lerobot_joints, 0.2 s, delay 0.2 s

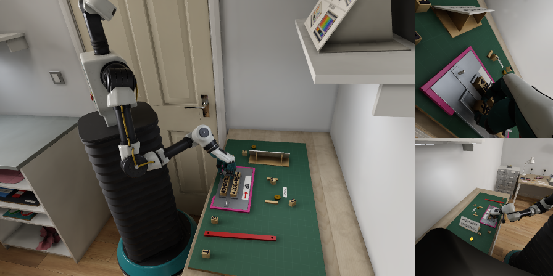R joints -14 20 112 -19 -81 38, 323 -422 42, -20 -28 -94, 80 -59 1, 11, tips 15 30 124, 15 67 126, 7 45 63, -10 42 56, -22 41 51. Torso joints 459. Base. Camera -93 -1199 789, 34 78 -52, 89 -45 -9
{"j1.pos": -13.9, "j2.pos": 20.4, "j3.pos": 112.4, "j4.pos": -18.9, "j5.pos": -81.3, "j6.pos": 38.1, "grip.pos": 11, "thumb_x.pos": 15.2, "thumb_y.pos": 30.3, "thumb_z.pos": 124.0, "index_x.pos": 14.8, "index_y.pos": 66.6, "index_z.pos": 126.0, "middle_x.pos": 6.8, "middle_y.pos": 45.1, "middle_z.pos": 62.9, "ring_x.pos": -9.7, "ring_y.pos": 42.2, "ring_z.pos": 56.3, "little_x.pos": -21.7, "little_y.pos": 41.4, "little_z.pos": 51.1, "t1.pos": 458.6, "forward.pos": 0.0, "left.pos": 0.0, "turn_left.pos": 0.0}

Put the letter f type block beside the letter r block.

{"j1.pos": -14.1, "j2.pos": 20.6, "j3.pos": 112.4, "j4.pos": -18.7, "j5.pos": -81.1, "j6.pos": 38.2, "grip.pos": 16, "thumb_x.pos": 15.2, "thumb_y.pos": 26.5, "thumb_z.pos": 124.0, "index_x.pos": 14.8, "index_y.pos": 68.9, "index_z.pos": 125.4, "middle_x.pos": 6.8, "middle_y.pos": 44.6, "middle_z.pos": 64.9, "ring_x.pos": -10.6, "ring_y.pos": 42.1, "ring_z.pos": 56.6, "little_x.pos": -21.3, "little_y.pos": 41.2, "little_z.pos": 51.7, "t1.pos": 458.6, "forward.pos": 0.0, "left.pos": -0.1, "turn_left.pos": 0.0}
